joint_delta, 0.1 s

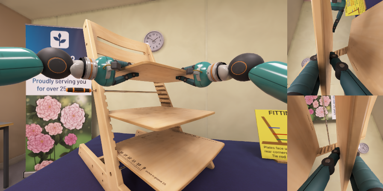R joints 53 39 -12 92 42 -35 9, 708 -186 447, 91 42 0, 0 -1 100, 3, tips 0 7 150, 12 26 158, -12 27 158. L joints 70 50 -47 95 60 -15 17, 636 8 445, 64 -77 -2, 0 2 -100, 3, tips 0 -9 149, 12 -29 158, -12 -29 158. Torso joints 484. Base. Head -3 0. Camera 199 -4 374, 100 -5 0, -5 -100 0

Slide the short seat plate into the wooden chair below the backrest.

R504499494496502506494497t501554451i500443478m500446481 L496500503494501508502497t500449455i500555482m500554481 B500500500
